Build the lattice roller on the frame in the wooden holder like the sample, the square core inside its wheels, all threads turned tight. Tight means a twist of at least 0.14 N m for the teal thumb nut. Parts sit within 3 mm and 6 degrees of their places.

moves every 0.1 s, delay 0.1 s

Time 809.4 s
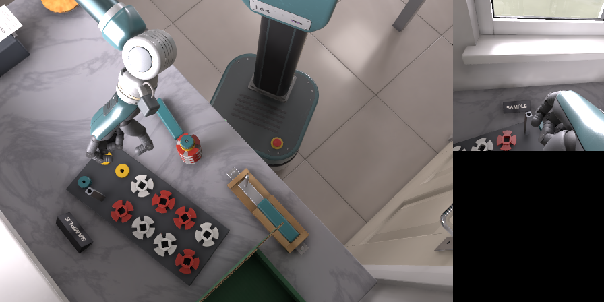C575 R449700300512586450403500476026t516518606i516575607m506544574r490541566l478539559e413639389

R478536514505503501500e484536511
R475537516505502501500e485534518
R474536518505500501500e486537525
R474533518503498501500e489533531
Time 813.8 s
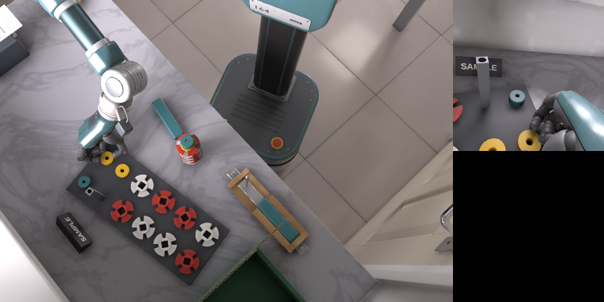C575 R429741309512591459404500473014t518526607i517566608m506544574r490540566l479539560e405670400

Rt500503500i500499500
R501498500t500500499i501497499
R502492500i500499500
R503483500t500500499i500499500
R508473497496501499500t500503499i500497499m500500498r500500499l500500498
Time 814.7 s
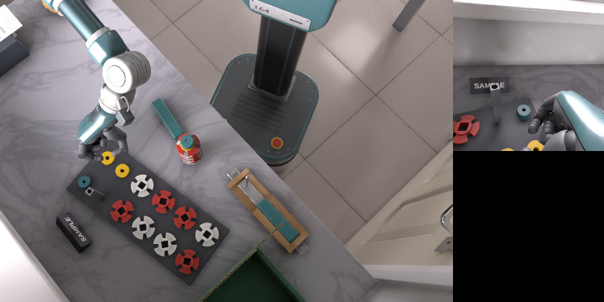C575 R435727306514585450403500474010t517529606i518564608m506544574r490540566l479539559e405667400

R538468483485501496500e504491474
R540470484487499496500e506491471
R542472485490497497500
R544475488494494498500
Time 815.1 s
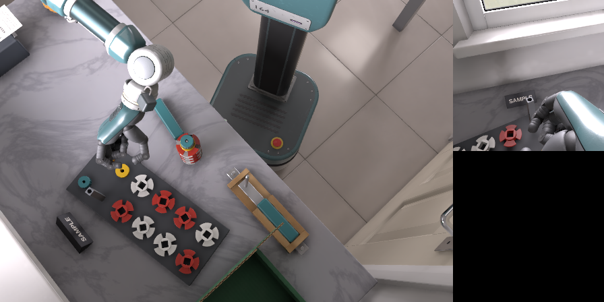C575 R452712297519571432403501474010t517529606i518565608m506544574r490540566l479539560e407663386

R546478490498492500500
R549482494502490501500
R552486497506489502500e517479465
R553491501509491504500e524476459
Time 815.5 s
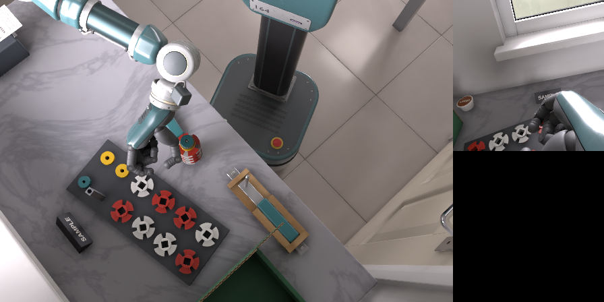C575 R472704294527570434407500463010t517529606i518565608m506544574r490540566l479539560e413656371

R553496504511494505500e533477453
R554502507513499506500e543479446
R553505508514502507500
R548507509513504506500
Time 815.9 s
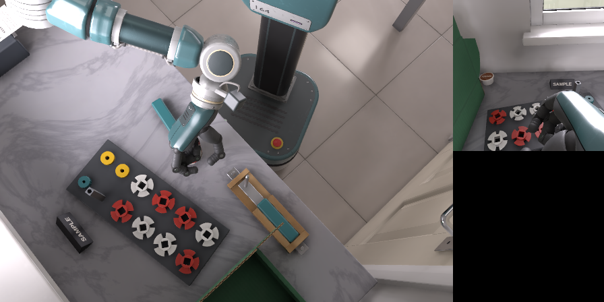C575 R493703296525582448410500457010t517529606i518565608m506544574r490540566l479539560e431647349

R540508508512505505500e547488464
R527508507509504504500e537487478
R516507504505502502500e524489489
R507505502502501501500e509494496
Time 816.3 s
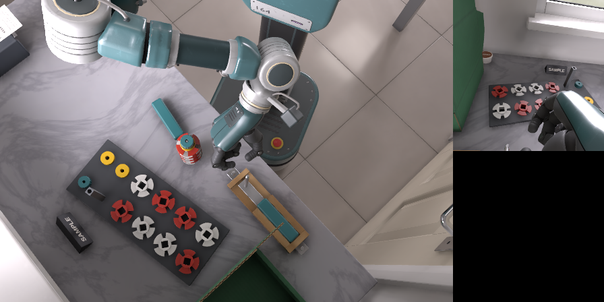C575 R507707299516590460407500463010t517529607i518565608m506544574r490540566l479539560e447643338

R503502501
hold
hold
R495494499498499499500t500497500i499503500
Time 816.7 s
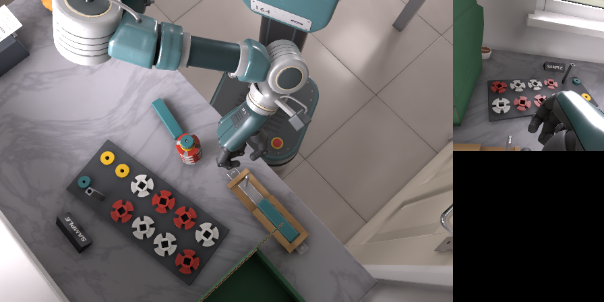C575 R508708299515591461407500463010t517529607i518565608m506544574r490540566l479539560e448642338

R487490497496498498500t500492500i499508499
R472489496492496497500t499493500
R460491494489494495500i499504500
R450493493488492494500
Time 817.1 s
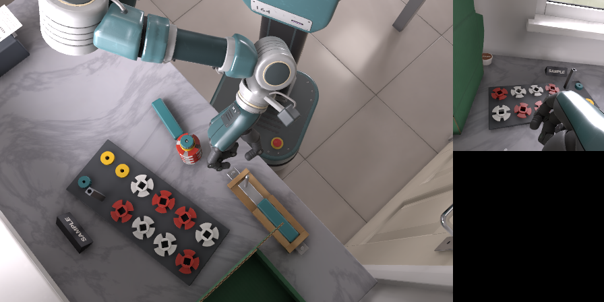C575 R500705297520587454409500460021t517522606i517572607m506544574r490540566l479539560e434642348

R445496494487490493500
R443499497488489494500
R443502500490490495500
R445507504492494496500e469531578
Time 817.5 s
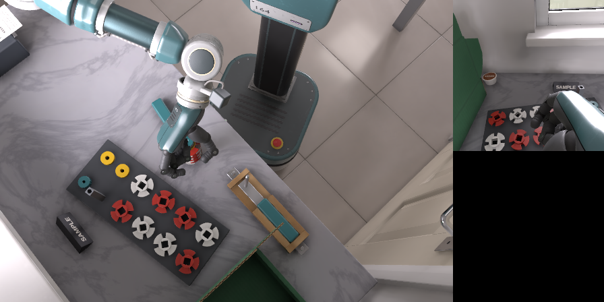C575 R477703295535576445415500447021t516521606i517572608m506544574r490540566l479539560e411654380

R447513509495501497500e482526565
R451519513499508500500e490520548
R454523516503513502500
R458526519508514504500
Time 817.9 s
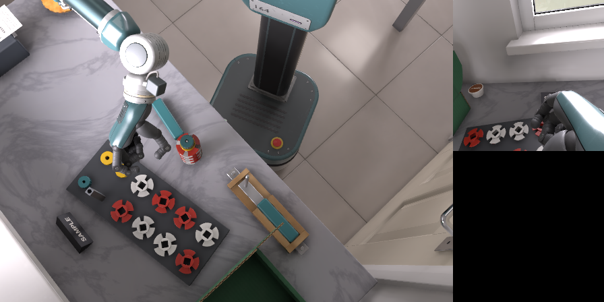C575 R458708298537571440415500448021t516521606i517572608m506544574r490540566l479539560e406661398

R459527521511513506500
R462530522514511507500
R465532521515508507500
R472533516514505505500e500503505
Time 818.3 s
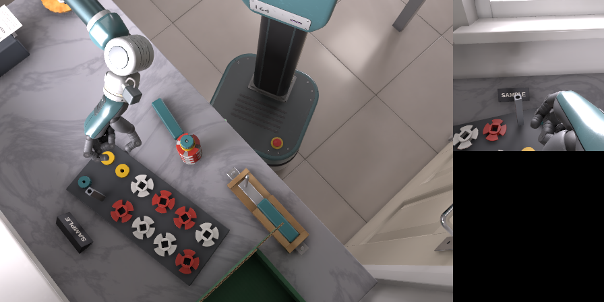C575 R438721307519583448406500465021t516521606i517572608m506544574r490540566l479539560e405667407

R480532509511502504500e500503498
R491526502507501503500e499502492
R498519499
R501509499501500501500
